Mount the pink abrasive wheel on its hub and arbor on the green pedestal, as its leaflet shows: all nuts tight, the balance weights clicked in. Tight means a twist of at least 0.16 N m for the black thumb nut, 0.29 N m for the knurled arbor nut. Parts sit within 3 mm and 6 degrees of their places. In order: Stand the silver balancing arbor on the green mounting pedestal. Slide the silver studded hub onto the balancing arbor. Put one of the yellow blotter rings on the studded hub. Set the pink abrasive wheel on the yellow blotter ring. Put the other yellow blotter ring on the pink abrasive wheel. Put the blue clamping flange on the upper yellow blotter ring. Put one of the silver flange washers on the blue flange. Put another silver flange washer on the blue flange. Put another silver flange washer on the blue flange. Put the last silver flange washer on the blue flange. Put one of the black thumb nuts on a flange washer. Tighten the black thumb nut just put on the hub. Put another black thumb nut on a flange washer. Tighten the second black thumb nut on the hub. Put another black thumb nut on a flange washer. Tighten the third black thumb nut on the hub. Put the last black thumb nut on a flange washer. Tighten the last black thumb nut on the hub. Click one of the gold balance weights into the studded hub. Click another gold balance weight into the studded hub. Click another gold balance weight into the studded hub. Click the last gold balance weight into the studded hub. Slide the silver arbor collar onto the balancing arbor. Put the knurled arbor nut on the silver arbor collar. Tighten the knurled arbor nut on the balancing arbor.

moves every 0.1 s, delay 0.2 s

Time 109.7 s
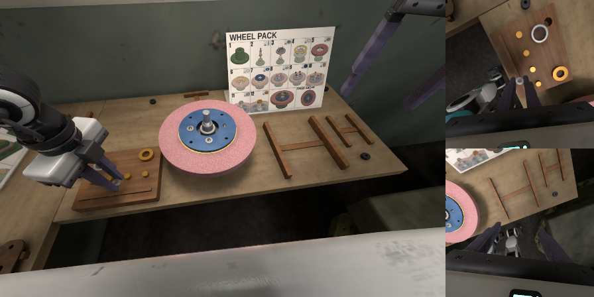C554 R573550312500600500593500464096e624502260 L433600293500600500510500600020e372521251 E495554

L546479512500499499500
L545479512
L545479513500499499500
L546479514
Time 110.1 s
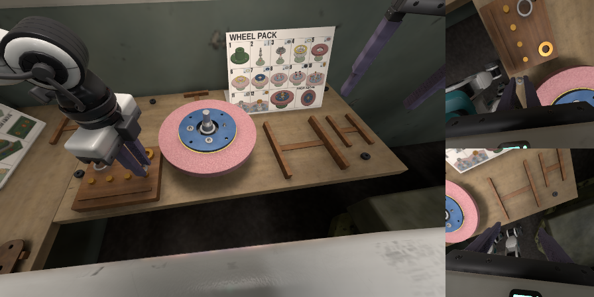C554 R573550312500600500593500464096e624502261 L454590298500600500508500600020e386511268 E495554

L546481515501499500500e540484521
L545483518501499500500e543486519
L544486523500499499500e542493518
L541491528500499499500
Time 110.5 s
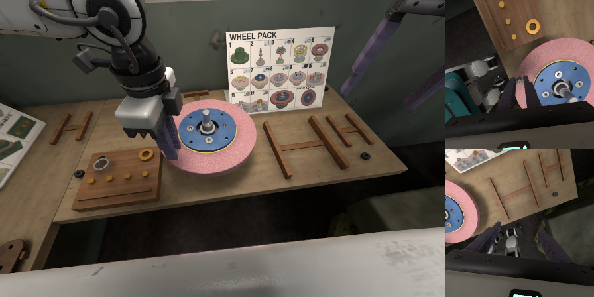C554 R573550312500600500593500464096e624502260 L474581304500600500507500600020e404504280 E495554

L536499535501498499500
L530506540
L524512542
L519516540501499500500
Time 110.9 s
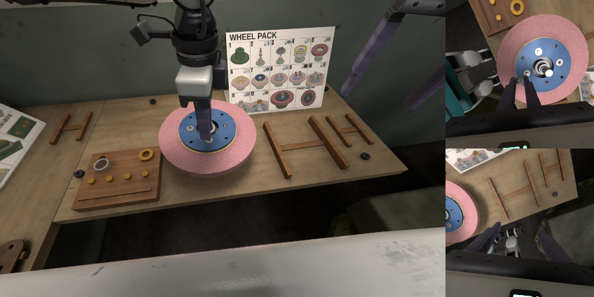C554 R573550312500600500593500464096e624502261 L493577317500600499504501600020e424504288 E495554

L512519530
L506519518
L501512508
hold
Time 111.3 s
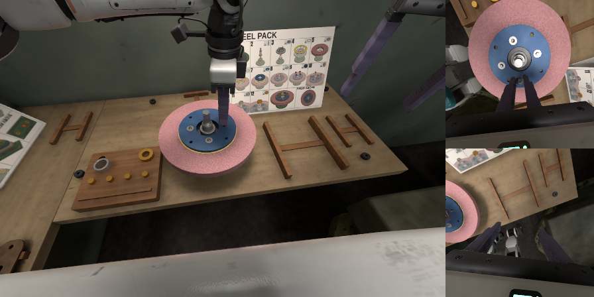C554 R573550312500600500593500464096e624502260 L502583333500600498503502600020e439511293 E495554

hold
hold
L500504501
L499509501
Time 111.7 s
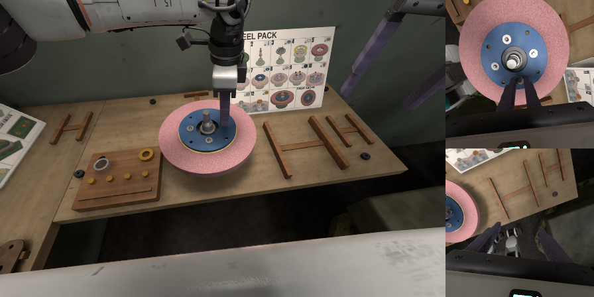C554 R573550312500600500593500464096e624502261 L502586335500600500503500600020e439513294 E495554

L499511501
L500510500501500499500
L500506500
L500502500500500500500
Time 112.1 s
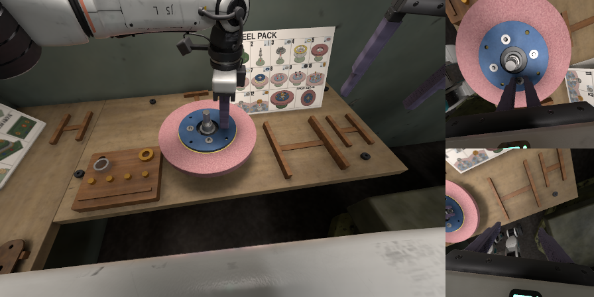C554 R573550312500600500593500464096e624502260 L502589335500600500503500600020e439514294 E495554

hold
hold
hold
L500500500500500500510
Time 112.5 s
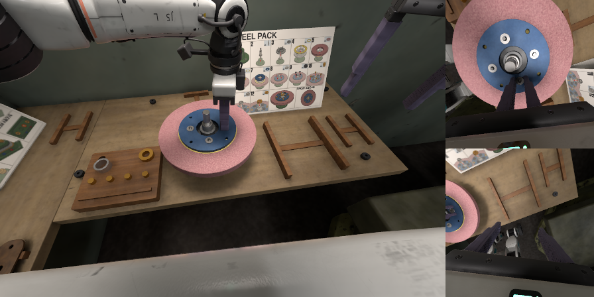C554 R573550312500600500593500464096e624502260 L502591335501600500503500600020e439515294 E495554

hold
hold
hold
hold
hold
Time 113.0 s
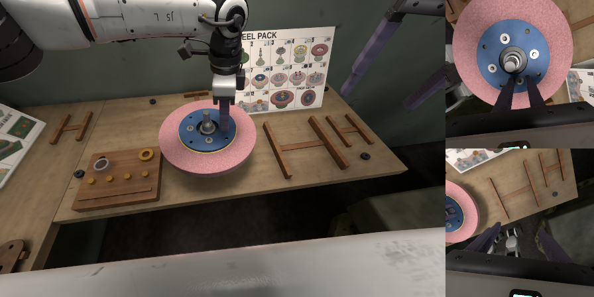C554 R573550312500600500593500464096e624502261 L502591335501600500503500600030e439515294 E495554

L500487500
L499472500500500500510
L498459500500499500500
L494453499500498500500
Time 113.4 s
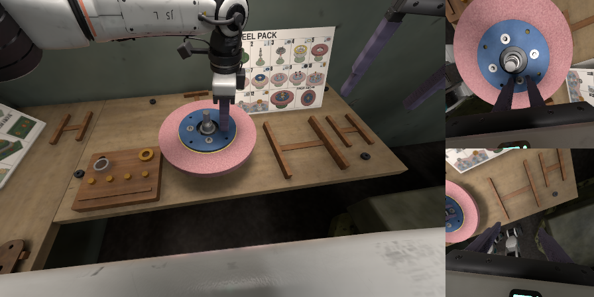C554 R573550312500600500593500464096e625502260 L502589335501600500503500600030e439514294 E495554

L477462495e482478490
L459476491500498500500
L449488489500497500500
L447494488
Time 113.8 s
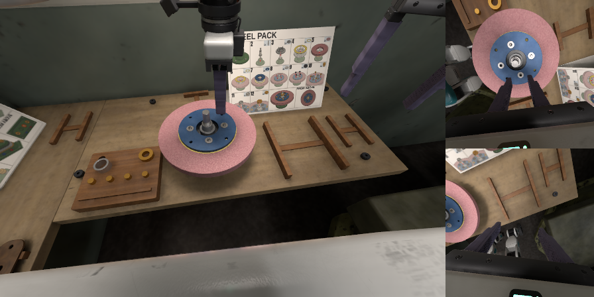C554 R573550312500600500593500464096e624502261 L497570334501600501501499600040e435505291 E495554

L447498488499498501500
L447500488499498501500
L446501488499498501500e458501478
L446501489499498500500e460502476
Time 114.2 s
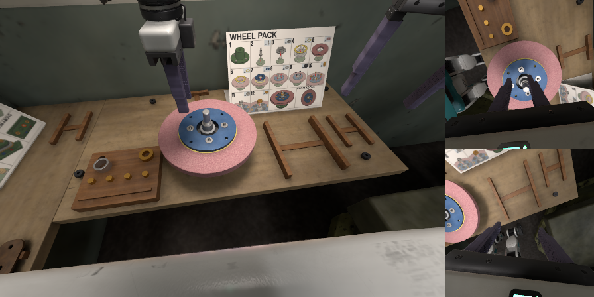C554 R573550312500600500593500464096e624502260 L474566329501600501498499600040e413502284 E495554

L447502489499498500500
L448505489499498501500
L449509489499498501500
L449514489500498501500
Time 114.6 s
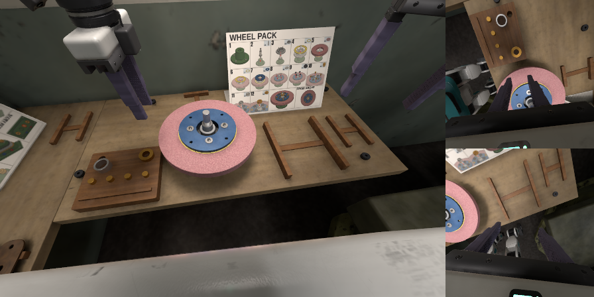C554 R573550312500600500593500464096e625502261 L450568324501600501495499600040e394505273 E495554

L450519489500498501500
L452523489499498500500e476516472
L455527490499498500500
L457530491500498501500
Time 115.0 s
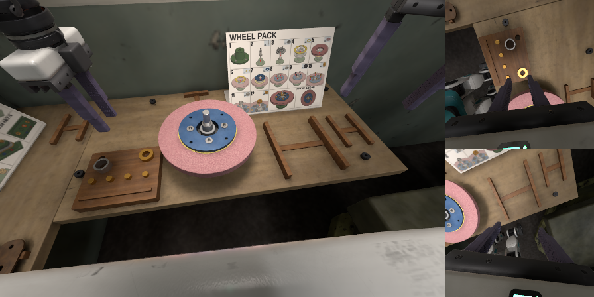C554 R573550312500600500593500464096e625502261 L427574319500600501492499600040e380512260 E495554

L458532491500498501500
L459534492500498500500
L461534492500498500500
L462534492500498501500
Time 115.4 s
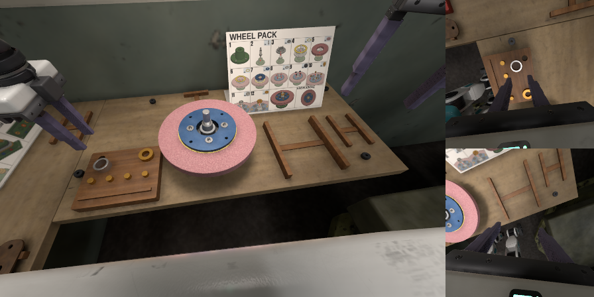C554 R573550312500600500593500464096e624502260 L408586314501600500489500599040e371520249 E495554

L465534492500498501500
L469533493
L477529495500499500500e497507491
L485523497e499501496
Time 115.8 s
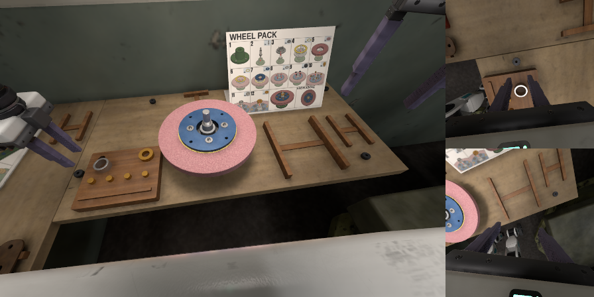C554 R573550312500600500593500464096e624502261 L391602311500600500486500599040e367528240 E495554

L493513499e500500500
Le500503501
hold
hold
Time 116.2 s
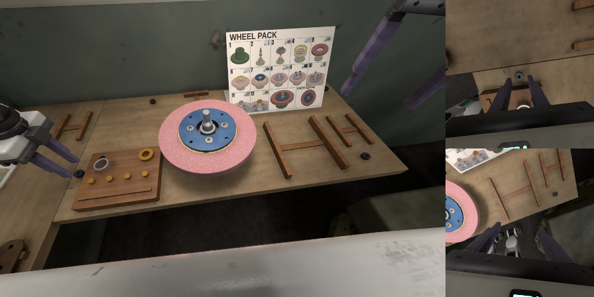C554 R573550312500600500593500464096e625502260 L383612309501600500485500599040e366530237 E495554

hold
L500500500
L500505499
L499515499500499501500
L499520499
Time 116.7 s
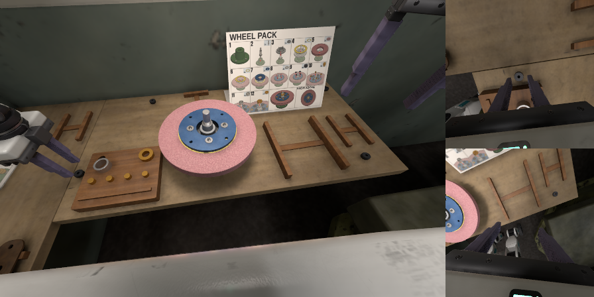C554 R573550312500600500593500464096e624502261 L383612309500600500485500599040e366531237 E495554

L500520499
L500514500
hold
hold
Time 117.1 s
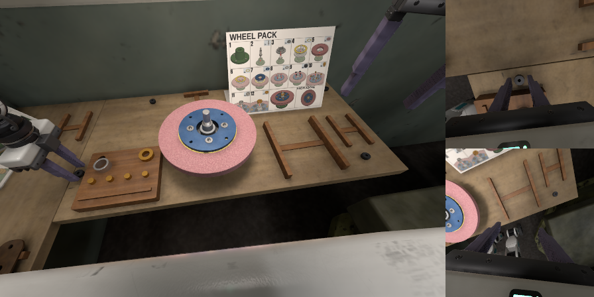C554 R573550312500600500593500464096e624502260 L383620308499600500484500599040e366532238 E495554

L500500499500500500460
hold
hold
hold
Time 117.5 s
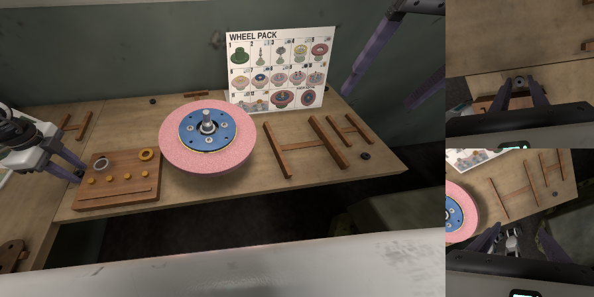C554 R573550312500600500593500464096e624502261 L383621308499600500484500599040e366533239 E495554

hold
hold
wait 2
L502488501500498500500
L505474502500494500500
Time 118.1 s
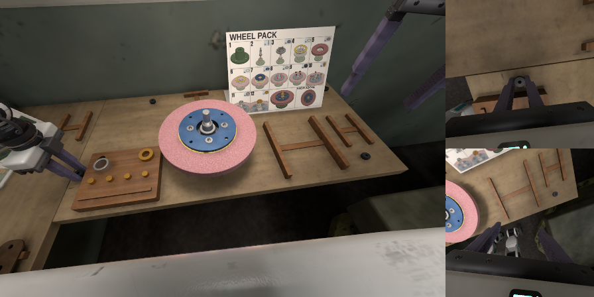C554 R573550312500600500593500464096e624502261 L383621308499600500484500599027e366533239 E495554

L512463505500485500500
L519458507500476500500e503486507
L524456508500472500500e505483512
L526456509500469500500e506483514
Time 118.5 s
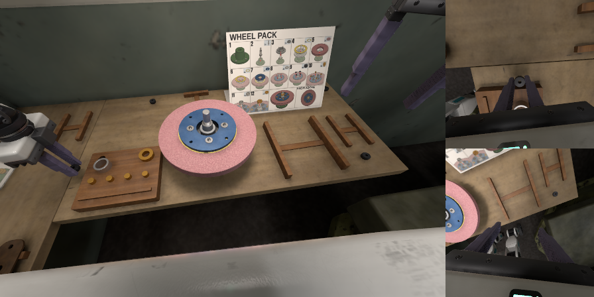C554 R573550312500600500593500464096e625502261 L386611309500600500472500596027e366531238 E495554

L528458510500467500500e508483517
L530460510500466500500e510481519
L533463512500465499500e513480522
L537468514500463499500
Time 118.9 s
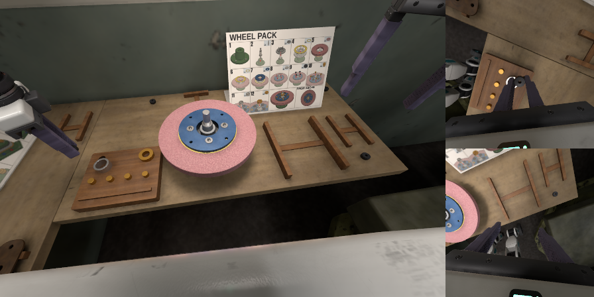C554 R573550312500600500593500464096e624502261 L397592313499600500432499573027e369523244 E495554

L541475515500462500500
L544482516500462500500
L547489517501463500500
L548496518501464500500e528483529
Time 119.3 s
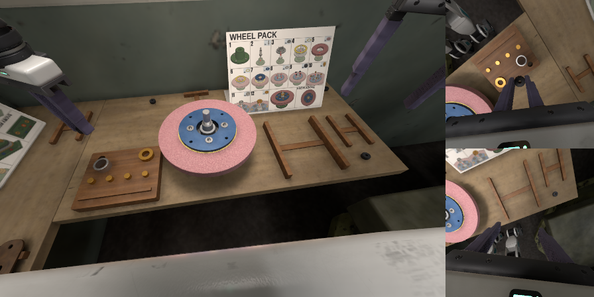C554 R573550312500600500593500464096e624502261 L414577319499600500403499525027e376514255 E495554

L548501518501465499500e531485529
L549503518501466499500
L549505517500467499500
L548505517501467500500
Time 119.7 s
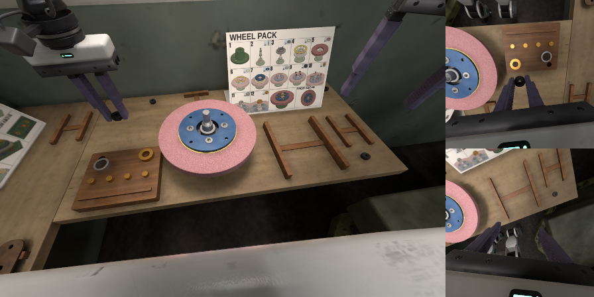C554 R573550312500600500593500464096e624502261 L435575327499600500405499470027e389507269 E495554

L548505517501467500500
L548505518501467499500
L548506518501467499500
L546506517501468500500
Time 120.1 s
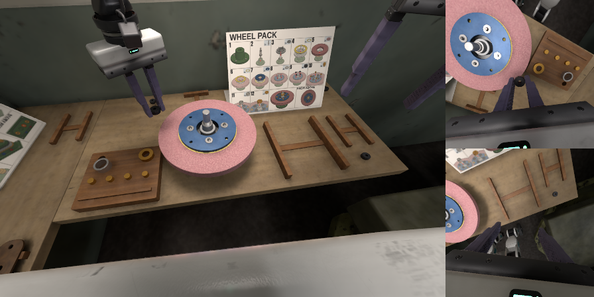C554 R573550312500600500593500464096e624502261 L457577335499600500432499427027e406504281 E495554

L544507516501470500500
L541510515501472499500
L531513511501479499500
L519514507501487500500
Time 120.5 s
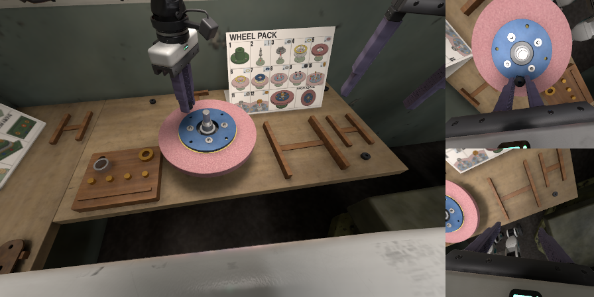C554 R573550312500600500593500464096e624502261 L478580343499600500475499403027e426505289 E495554

L508509504500494500500
hold
hold
L500499499501500500500
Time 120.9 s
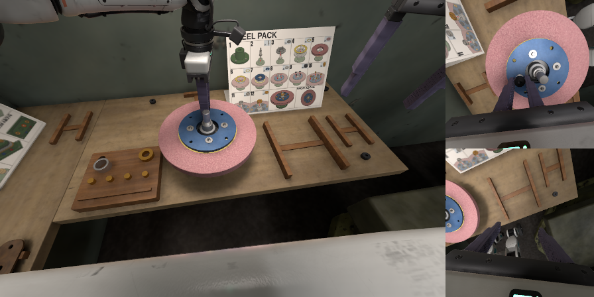C554 R573550312500600500593500464096e624502260 L487585346500600500498500400027e436509292 E495554

hold
L500500500500500500500
hold
hold
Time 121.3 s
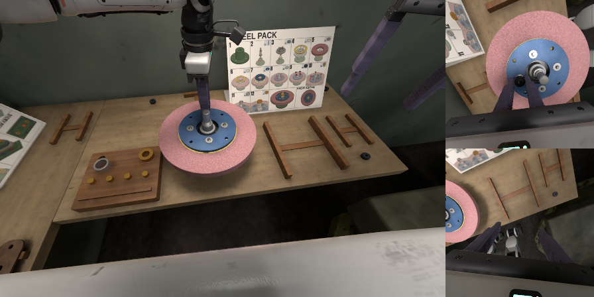C554 R573550312500600500593500464096e624502261 L487585346500600501498501400027e436509292 E495554

L501502499499500500500
L501504499499500499500
L501506500
L500507500
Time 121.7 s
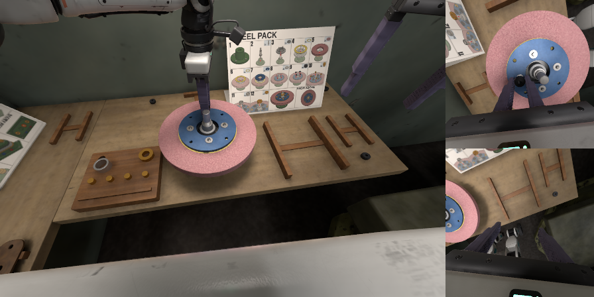C554 R573550312500600500593500464096e624502261 L488585346500600500498500400027e436509292 E495554

L500505499
hold
hold
L501502500500524500500e500501500
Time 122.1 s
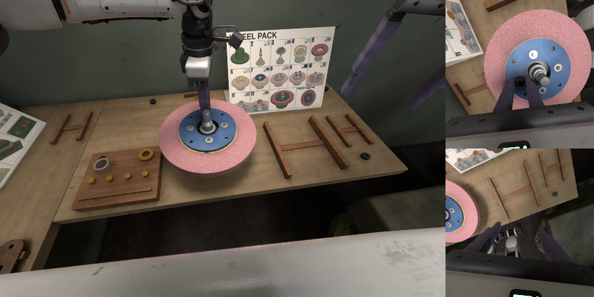C554 R574550312500600500593500464096e625502261 L488587346501600500498500400027e436510293 E495554

L501502500500549500500
L501502499500557500500
L501502499500557499500
L501502499499557499500
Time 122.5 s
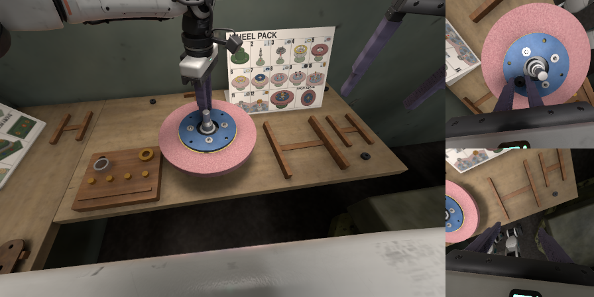C554 R573550312500600500593500464096e625502261 L487587346500600499462499407027e436511293 E495554

L501502498499557499500
L501502498499557499500
L500502498499558499500
L500502498499558499500
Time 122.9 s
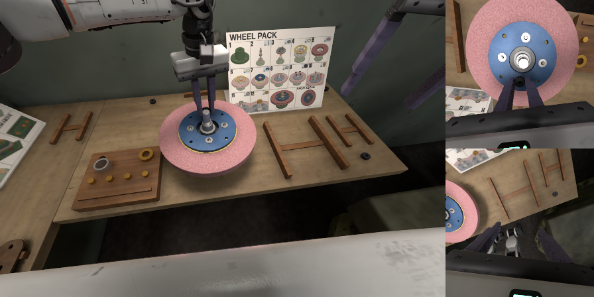C554 R573550312500600500593500464096e625502261 L487587346500600499405500469026e434514294 E495554

L500502499500557499500
L499502499499557499500e498504501
L499502499499557500500
L499502499499557500500
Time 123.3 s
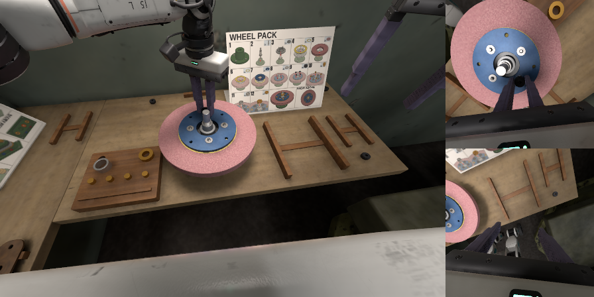C554 R573550312500600500593500464096e624502260 L487587346500600500415500553026e433517294 E495554

L499502499499557499500
L499502500499557500500
L499502500499557500500
L499501500499557500500
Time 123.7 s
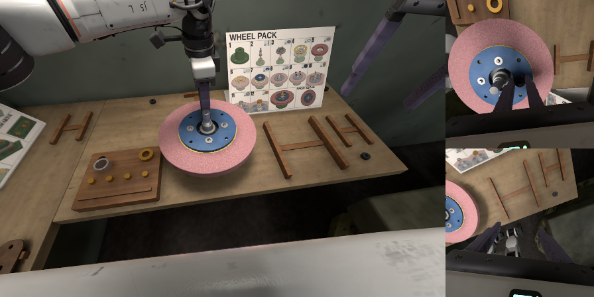C554 R573550312500600500593500464096e624502261 L487588346500600500487500599026e432519295 E495554

L499501501500557500500
L499501501500557500500
L500501501499557500500
L500501501500557500500
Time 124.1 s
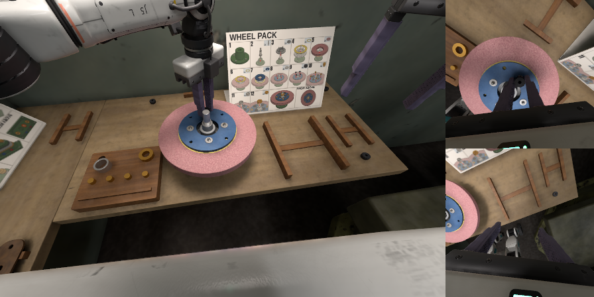C554 R573550312500600500593500464096e624502261 L487588346500600500568500573026e432521295 E495554

L500501501500556500500
L500501501500556500500e501500500
L501501501500553499510
L501501501500533499509
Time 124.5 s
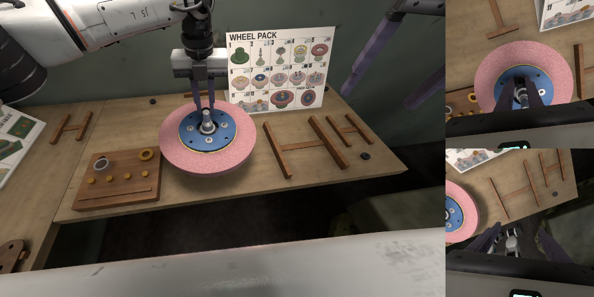C554 R573550312500600500593500464096e624502261 L487588346500600500600500495026e432523296 E495554

hold
hold
L500500500500496500500
L499500499500475501500
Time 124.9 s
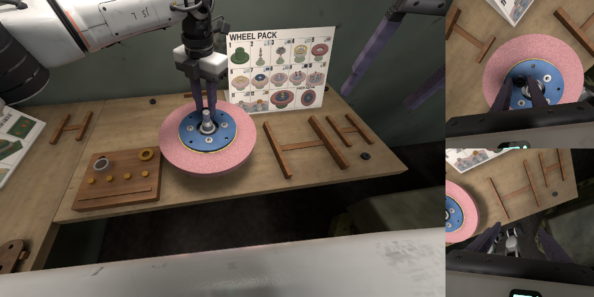C554 R573550312500600500593500464096e624502260 L487588346501600499585499447036e432524296 E495554

L499500498500453501500
L500500499501445500500
L500500500500443500500
L500500500500443500500
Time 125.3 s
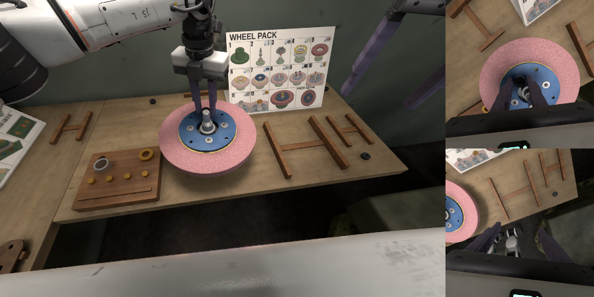C554 R573550312500600500593500464096e624502260 L487588346500600499598500482035e432523296 E495554

L501500500500443500500
L500500500500442500500
L500500500500442500500e502492499
L500500500500443500500
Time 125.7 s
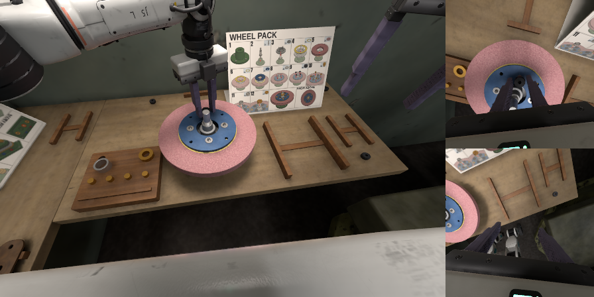C554 R573550312500600500593500464096e624502260 L487588346500600500577500564035e432522295 E495554

L500499500500443500500
L500500500500443500500
L500500500500443501500
L500500500500443501500
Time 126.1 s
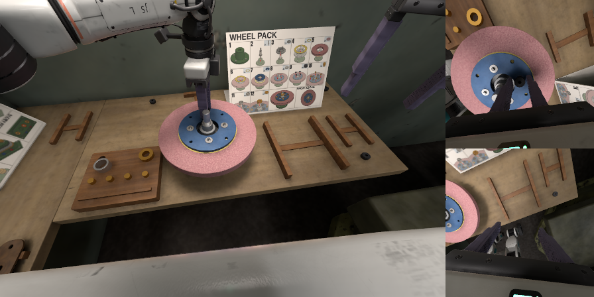C554 R573550312500600500593500464096e624502261 L487588346500600500499500600035e433519295 E495554

L500500500500443500500
L500500499500443500500
L500500500500443500500
L500500500500443500500
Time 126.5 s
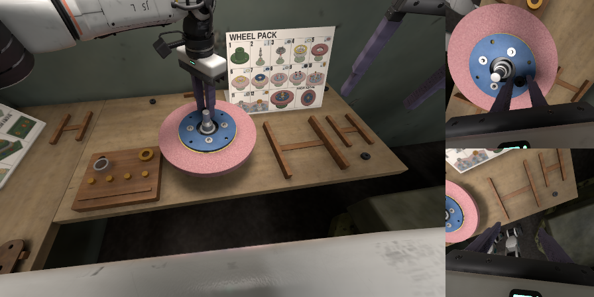C554 R573550312500600500593500464096e624502261 L487588346500600499422500562035e433518295 E495554

L500500500500443501500e504491498
L500500500500443501500
L500500500500442501500
L500500500500442500500
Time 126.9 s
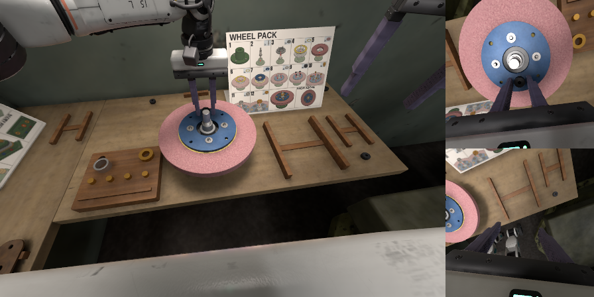C554 R573550312500600500593500464096e625502260 L487588346500600499402500479035e434515294 E495554

L500500500500443500500
L500500500500443501500
L500500500500443501500
L500500500500443500500
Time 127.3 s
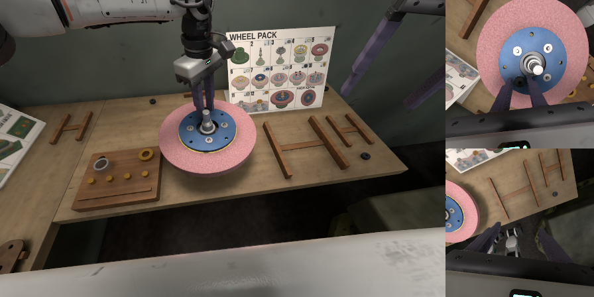C554 R573550312500600500593500464096e624502261 L487588346501600499455499411035e435512293 E495554

L500500500500447500465
L500500500500467500500
hold
hold
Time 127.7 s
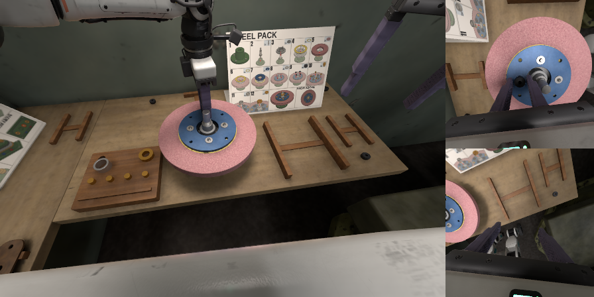C554 R573550312500600500593500464096e624502261 L487588346501600500538499408035e436509292 E495554

hold
hold
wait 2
L500500500500524500500
L500500500500549500500
